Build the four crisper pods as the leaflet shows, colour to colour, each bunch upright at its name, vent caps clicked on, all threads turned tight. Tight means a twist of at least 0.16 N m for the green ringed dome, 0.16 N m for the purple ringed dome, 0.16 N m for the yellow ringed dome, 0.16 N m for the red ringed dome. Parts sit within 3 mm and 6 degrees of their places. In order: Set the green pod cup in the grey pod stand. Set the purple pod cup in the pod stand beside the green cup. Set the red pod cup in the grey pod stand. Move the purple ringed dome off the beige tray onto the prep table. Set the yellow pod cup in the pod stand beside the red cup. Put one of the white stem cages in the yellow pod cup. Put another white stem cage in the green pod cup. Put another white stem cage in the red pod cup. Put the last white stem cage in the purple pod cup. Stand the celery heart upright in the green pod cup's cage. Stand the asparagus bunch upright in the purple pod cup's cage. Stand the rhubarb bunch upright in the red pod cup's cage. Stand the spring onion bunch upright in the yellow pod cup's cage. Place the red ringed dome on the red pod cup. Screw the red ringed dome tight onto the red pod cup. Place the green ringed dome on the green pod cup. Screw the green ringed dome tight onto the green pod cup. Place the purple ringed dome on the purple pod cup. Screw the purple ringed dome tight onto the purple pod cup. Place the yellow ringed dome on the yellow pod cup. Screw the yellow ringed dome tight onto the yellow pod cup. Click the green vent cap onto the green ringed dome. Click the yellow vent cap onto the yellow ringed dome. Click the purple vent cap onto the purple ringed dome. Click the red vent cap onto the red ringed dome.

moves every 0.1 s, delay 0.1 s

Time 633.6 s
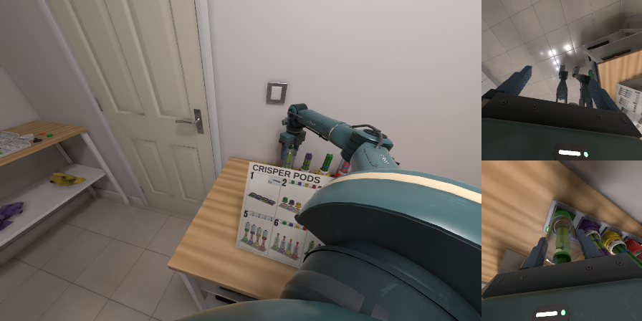C535 R557609409499600500598501519059e578553337 L382550273500600499575501566110e385506199 E459536

R500502500500552499500
R500502500500551499500
R500502500500551500500
R500502500500551500500
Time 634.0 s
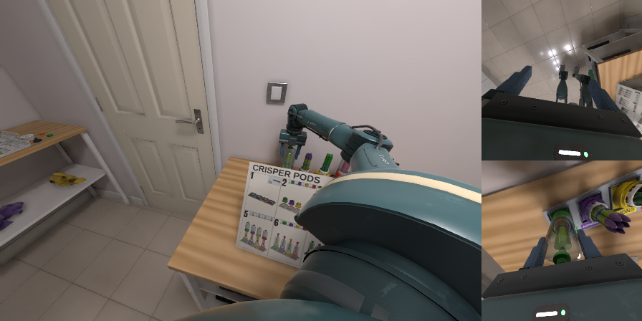C535 R557609409499600500589501454059e578554336 L382550273500600499575501566110e385506199 E459536

R500502500500551499500
R499502500500551499500
R499502500500552499500
R499502500500552500500
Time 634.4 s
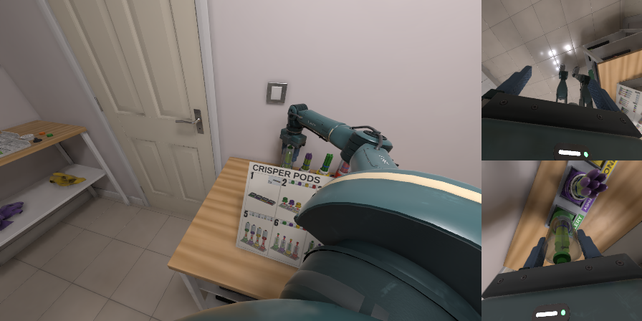C535 R557609409500600500532500405059e578554337 L382550273500600499575501566110e385506199 E459536

R500502500500551500500
R499502500500551500500
R499502500500551500500
R499502500500551500500
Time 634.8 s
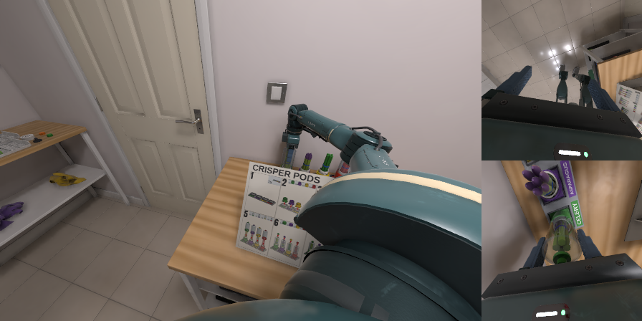C535 R557609409500600500449500414059e578555336 L382550273500600499575501566110e385506199 E459536

R499502500500548500510
R499502500500530500509
R499500501500511500500
hold
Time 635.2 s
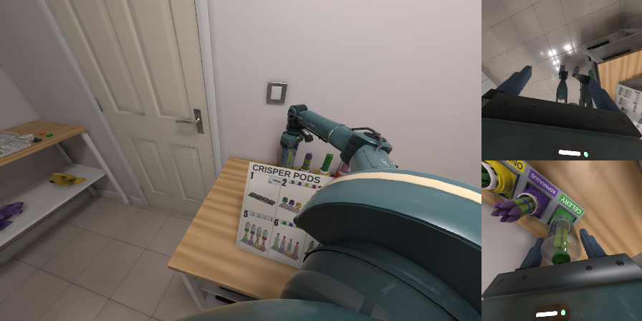C535 R557610409500600500422500438068e578555336 L382550273500600499575501566110e385506199 E459536

R500500500500496500500
R500500500500478500500
R500500500500458500500
R500500500500448500500
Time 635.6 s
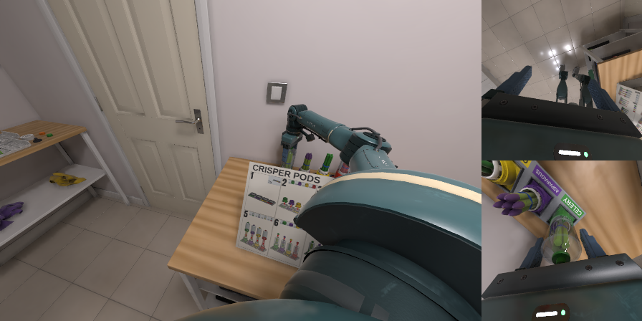C535 R557610409500600500454500411068e578555336 L382550273500600499575501566110e385506199 E459536

R500500500500446500500
R500500500499446500500
R500500500499446500500
R500500500500446500500
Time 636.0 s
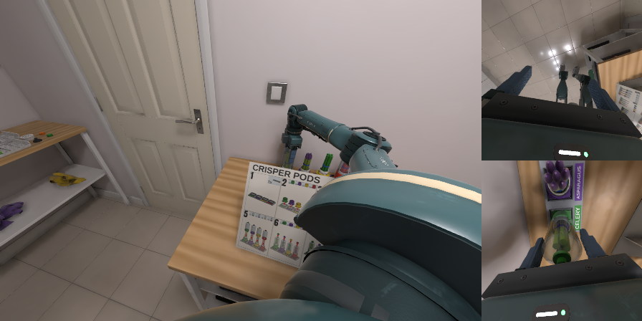C535 R557610409500600500522500402068e578555337 L382550273500600499575501566110e385506199 E459536

R500500500500447500500
R500500500500447500500
R499500500500446500500
R500500500500446500500
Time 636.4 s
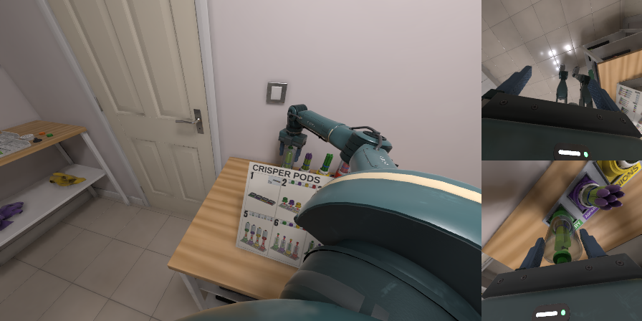C535 R557610409500600500585500448068e578554336 L382550273500600499575501566110e385506199 E459536

R500500500499446500500
R501500500499446500500
R500500500500446500500
R500500500500447500500
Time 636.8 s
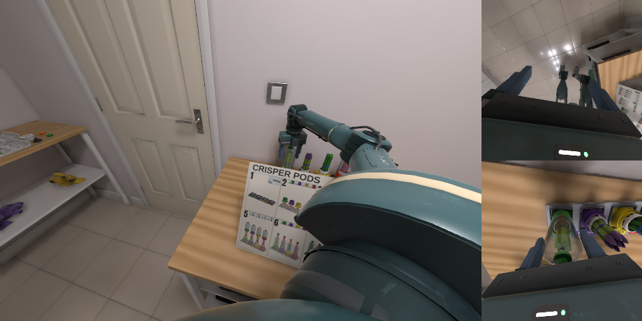C535 R557610409500600500594500534068e578554336 L382550273500600499575501566110e385506199 E459536

R500500500500446500500
R500500500499446500500
R500500500499447500500
R500500500500447500500
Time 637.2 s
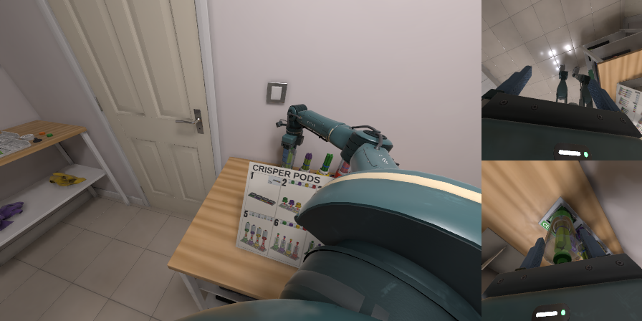C535 R557610409500600500550500587068e578554337 L382550273500600499575501566110e385506199 E459536

R500500500500446501500
R500500500499446500500
R500500500499447500500
R500500500500446500500
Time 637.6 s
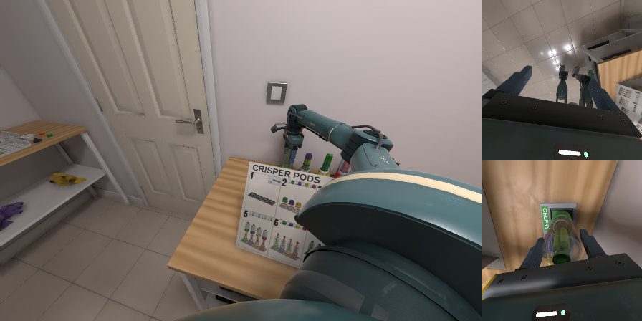C535 R557610409500600500473500596068e578554337 L382550273500600499575501566110e385506199 E459536

R500500500500446500500
R500500500499447500500
R500500500499446500496
R500500500500446500500
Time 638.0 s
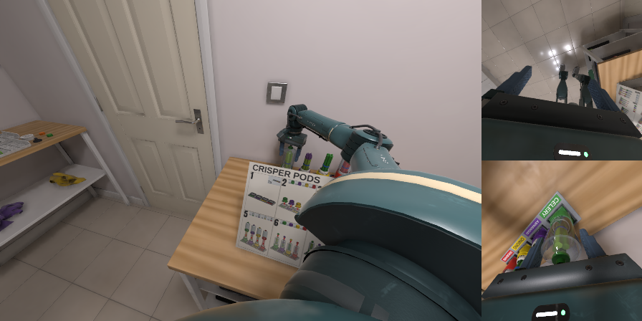C535 R557610409500600500407500538064e578553336 L382550273500600499575501566110e385506199 E459536

R500500500500450500500
R500500500500469500500
R500500500500488500500
hold
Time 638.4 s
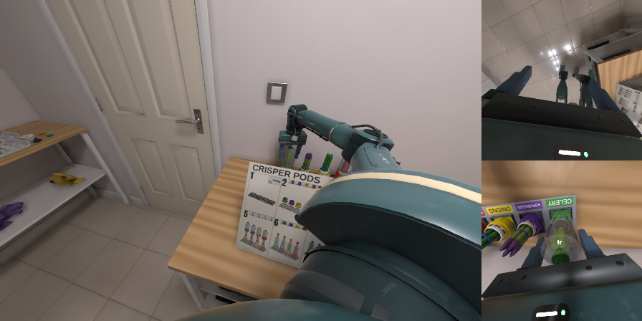C535 R557610409500600500400500500064e578553336 L382550273500600499575501566110e385506199 E459536

R501500500500500500491
hold
hold
hold
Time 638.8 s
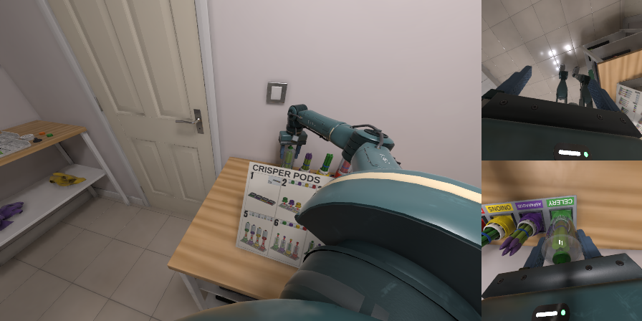C535 R557610409500600500400500500058e578553336 L382550273500600499575501566110e385506199 E459536

hold
R500500500500501500496
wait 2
R500500500500523500500
R500500500500546500500
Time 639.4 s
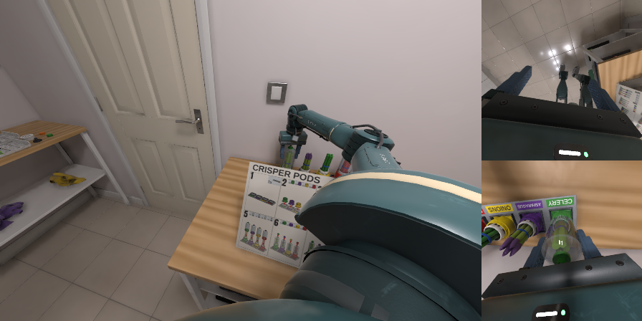C535 R557610409500600500403500524058e578553336 L382550273500600499575501566110e385506199 E459536

R500500500500554500500
R500500500500555500500
R500501500500555500500
R499500500500555500500
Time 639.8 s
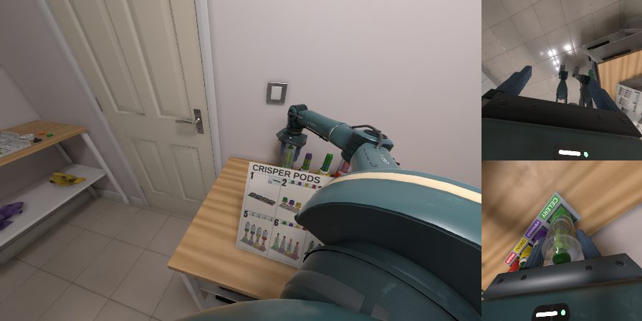C535 R557610409500600500450500587058e578554336 L382550273500600499575501566110e385506199 E459536

R499500500500555499500
R500500500500556500500
R500501500501556500500
R500501500501555500500
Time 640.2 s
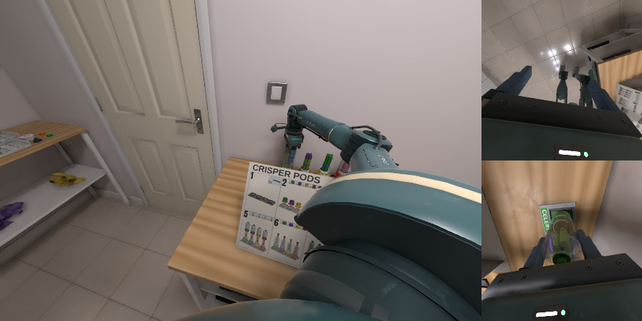C535 R557610409500600500530500595058e578554336 L382550273500600499575501566110e385506199 E459536

R500500500500555500500
R500500500500556500500
R500500500500555499500e500497500
R500500500501555499500
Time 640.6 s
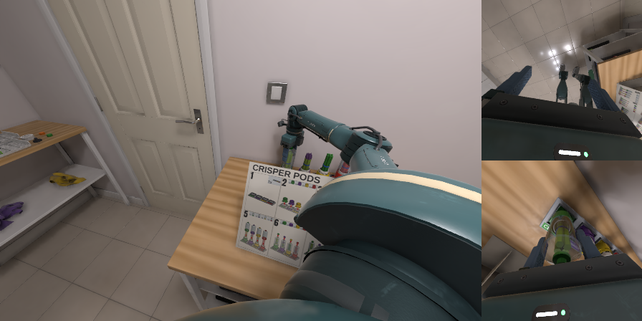C535 R557610409500600500586500552058e578554336 L382550273500600499575501566110e385506199 E459536

R500501500501555500500
R500501500500556500500
R500501500500556500500
R500500500500556499500
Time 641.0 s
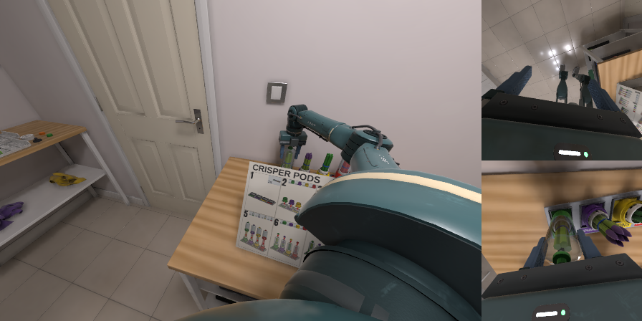C535 R557610409500600500593500462058e578554336 L382550273500600499575501566110e385506199 E459536

R500500500500555499500
R500501500500555500500
R500501500501555500500
R500501500500556499500
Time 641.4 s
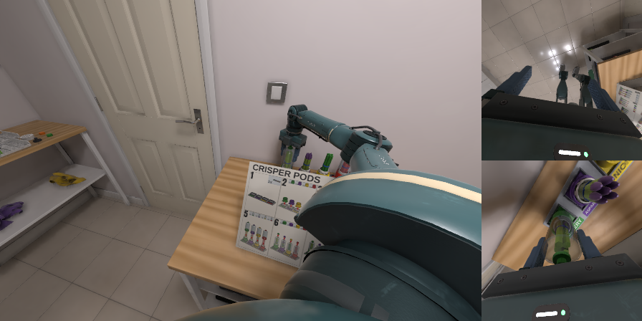C535 R557610409500600500545500411058e578554336 L382550273500600499575501566110e385506199 E459536

R500501500500556500500
R500501500500555500500
R500501500500555500500
R500500500500552499500
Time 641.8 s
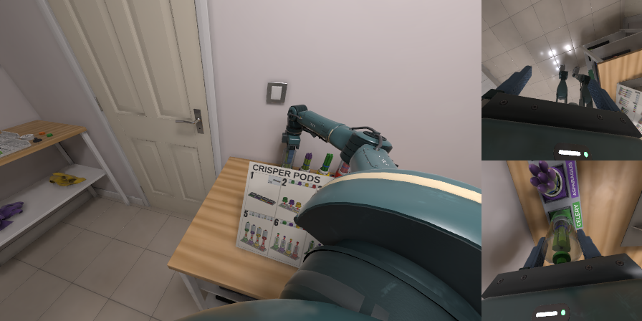C535 R557610409500600500456500410058e578555336 L382550273500600499575501566110e385506199 E459536

R500500500500533500500
R500500500500512500500
hold
hold
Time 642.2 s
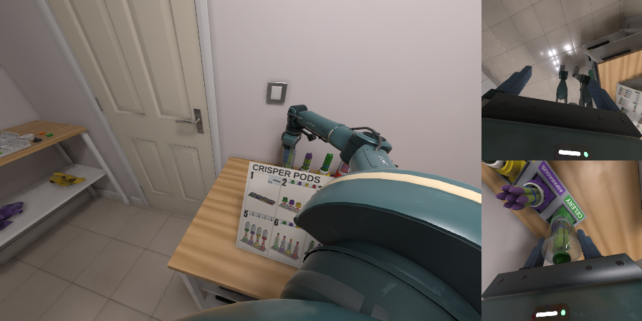C535 R557610409500600500440500420058e578555336 L382550273500600499575501566110e385506199 E459536

R500500500500501500513
hold
hold
hold
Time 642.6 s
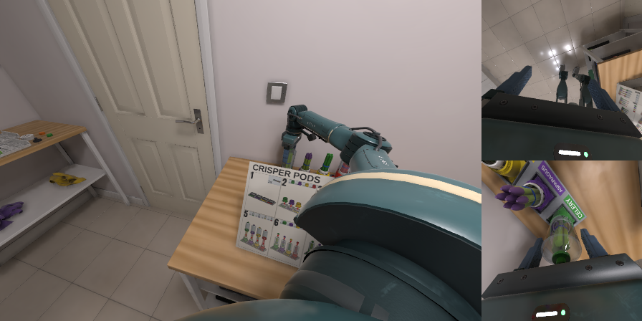C535 R557610409500600500440500420071e578555336 L382550273500600499575501566110e385506199 E459536

R500495500
R500486500
R500471500
R500455500
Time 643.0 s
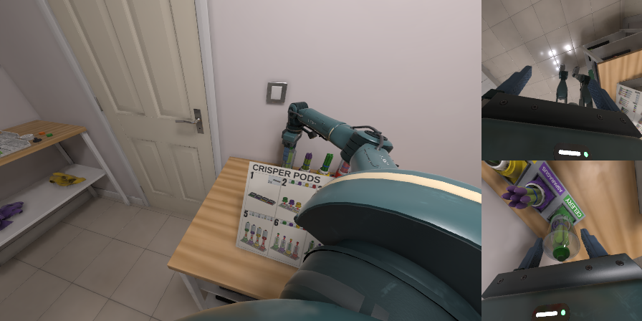C535 R557601409500600500440500420071e578553336 L382550273500600499575501566110e385506199 E459536

R500452500
R500464500
R500480500
R500493500
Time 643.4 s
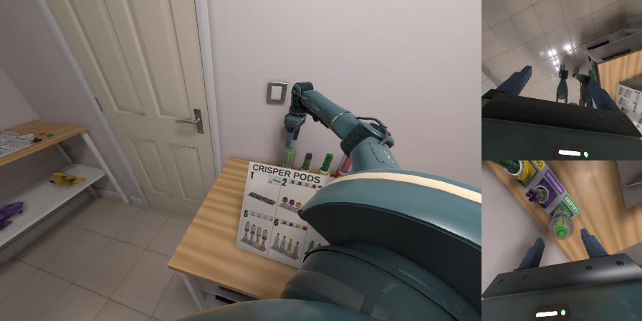C535 R557588409500600500440500420071e577549338 L382550273500600499575501566110e385506199 E459536

R500499500
hold
hold
B497501495
B491505483
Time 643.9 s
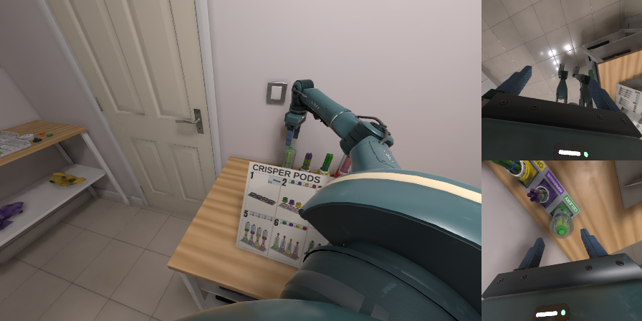C535 R557588408500600500440500420071e576549338 L382550273500600499575501566110e385506199 E459536

B485509471
B484510470
B490506481
B497500489
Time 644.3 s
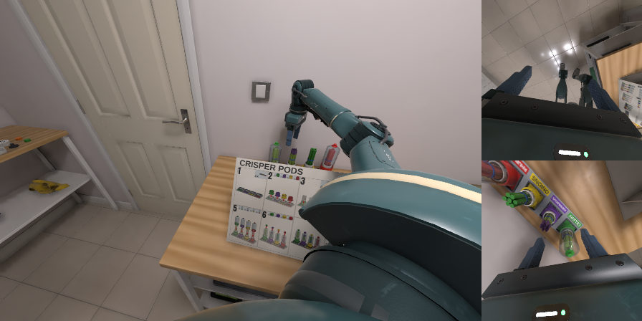C535 R557587409500600500440500420071e576549338 L382549273500600499575501566110e384506200 E459536

B499496484
B497492470
B494490455
B492487443
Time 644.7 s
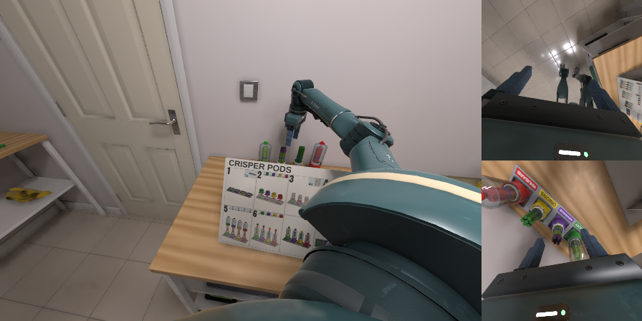C535 R557588409500600500440500420071e577549338 L382550273500600499575501566110e385506199 E459536

B490486435
B489484429
B489484427
B490484427
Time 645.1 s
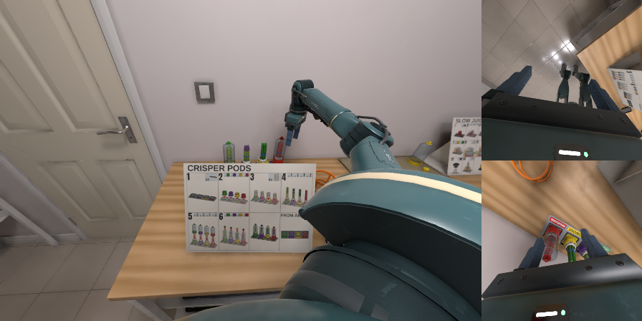C535 R557588408500600500440500420071e572549339 L382550273500600499575501566110e384506196 E459536

B490486430
B491487437
B492488446
B494490457
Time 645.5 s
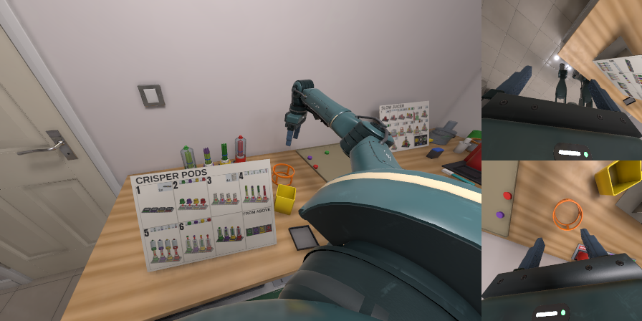C535 R557588409499600500440500420071e574549339 L382550273500600499575501566110e384506197 E459536

B496494470
B498497485
hold
hold
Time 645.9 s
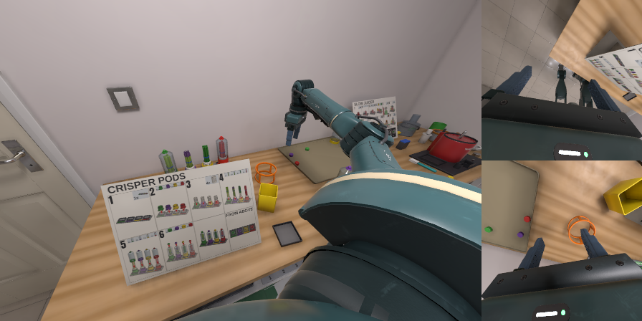C535 R557588409499600500440500420071e577549338 L382550273500600499575501566110e385506199 E459536

hold
hold
R501499500
R504493498500497500500
R511486495500493499500
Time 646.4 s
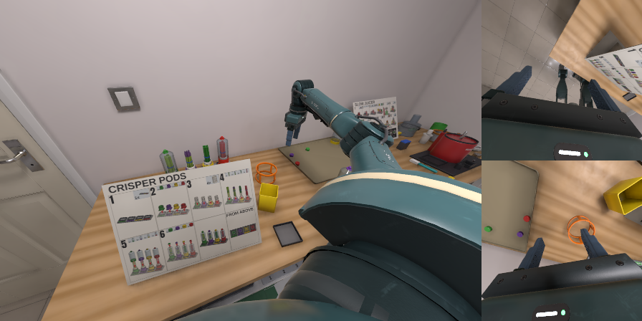C535 R557587408500600500440500420071e577549338 L382550273500600499575501566110e385506199 E459536

R528486489499484497500
R545489483498474496505
R555496479497469495500
R557502478498467495500
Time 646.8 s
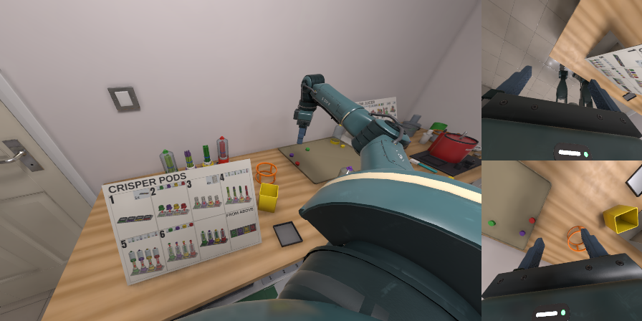C535 R574582402506600499471501404076e587545331 L382550273500600499575501566110e385506199 E459536

R556506479498467495500
R556508479499467495500
R555512480500467495500
R554517480501468495500
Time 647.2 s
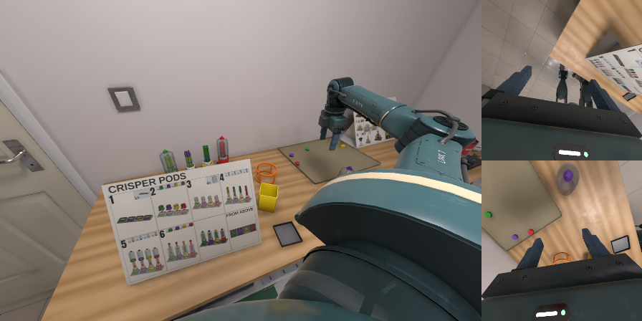C535 R596585394512599502514500401076e601536317 L382550273500600499575501566110e385506199 E459536

R550525482501470496500e518483470
R543531485501474496500e513491476
R528531490501483497500e507497488
R514528495501491499500e503501495
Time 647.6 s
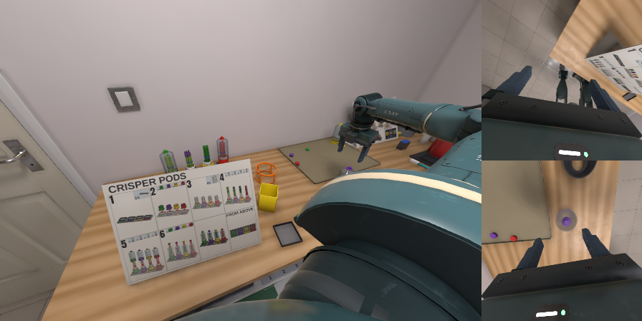C535 R617598386516598510554500416076e607531307 L382550273500600499575501566110e384506199 E459536

R504518498
R501508500500499500500
hold
hold
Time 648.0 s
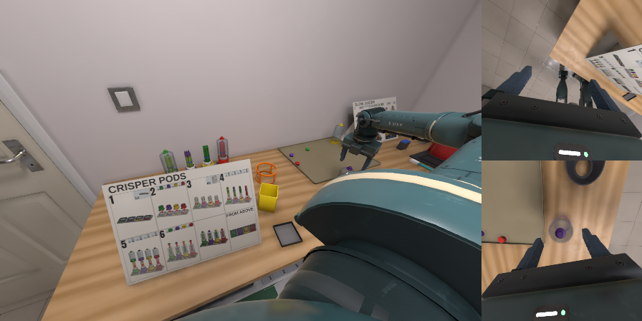C535 R618603386516598511557500418076e607531307 L382550273500600499575501566110e385506199 E459536

R500500500
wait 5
R499500500
hold
R499500501
hold
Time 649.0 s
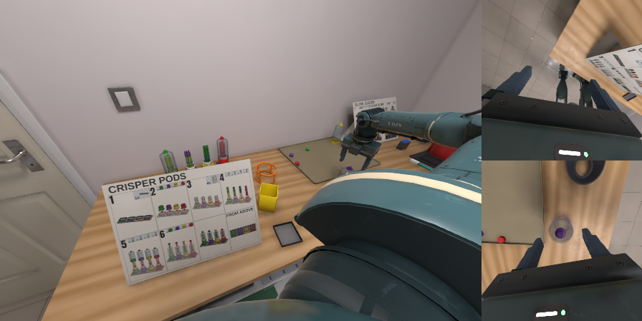C535 R618603386516598511557500418076e607531307 L382550273500600499575501566110e385506199 E459536

R500500500
R500501500
R502507503
R503516505
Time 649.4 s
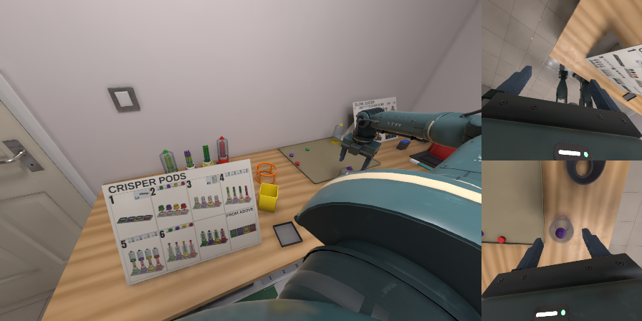C535 R618604387516598511557500418076e607532308 L382550273500600499575501566110e385506199 E459536

R502531504
R501542501
R500538500
R500525500
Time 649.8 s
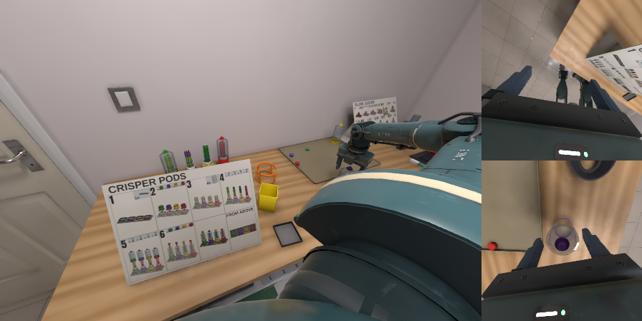C535 R618619388516598511557500418076e604536313 L382550273500600499575501566110e385506199 E459536

R501512500
hold
hold
R500499500500500499487
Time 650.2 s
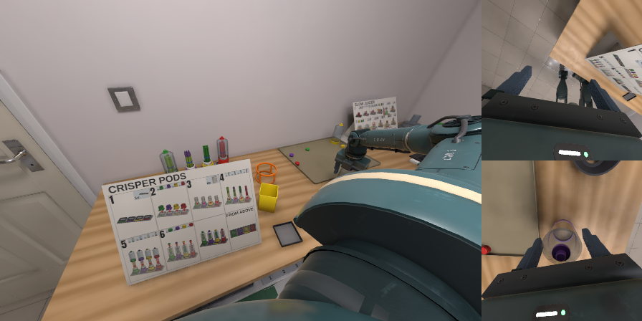C535 R618622388516598511557500418076e603536314 L382550273500600499575501566110e385506199 E459536

hold
R500500499500500500500
hold
R500500500
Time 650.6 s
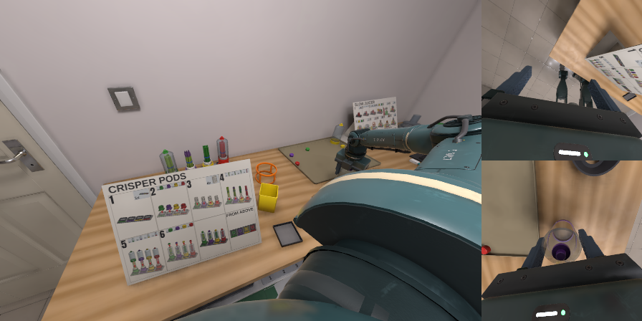C535 R619622388517598511557500418063e603536314 L382550273500600499575501566110e385506199 E459536

R499500501500500500491
hold
R500500500
hold
R500500500500500500495
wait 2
R500499500
R500497500
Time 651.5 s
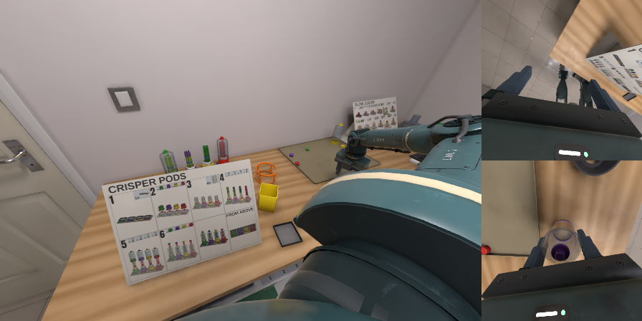C535 R618622388517598511557500418058e603536314 L382550273500600499575501566110e385506199 E459536

R500490499
R500481499
R499467498
R496455495
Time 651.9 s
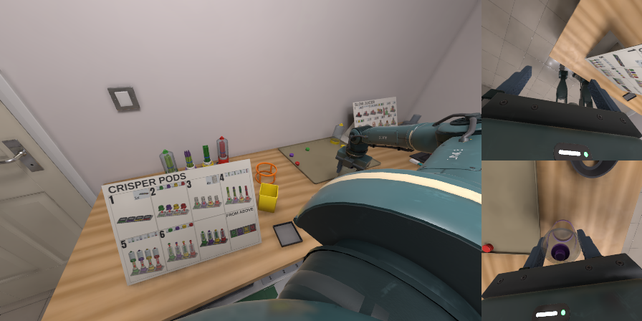C535 R618616387517598511557500418058e605533311 L382550273500600499575501566110e385506199 E459536

R493450491e510488479
R491451487
R490461485
R491475486
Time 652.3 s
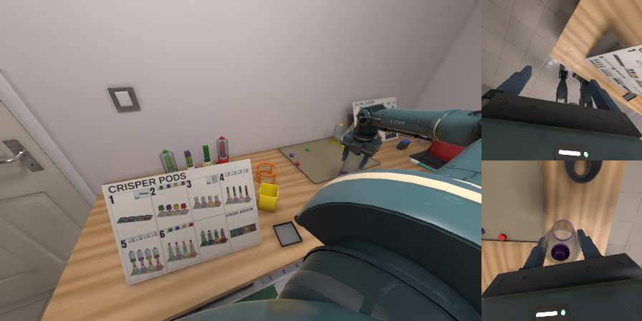C535 R615594382517598512557500418058e609527302 L382550273500600499575501566110e385506199 E459536

R493492491
R497505495
R499507498
hold
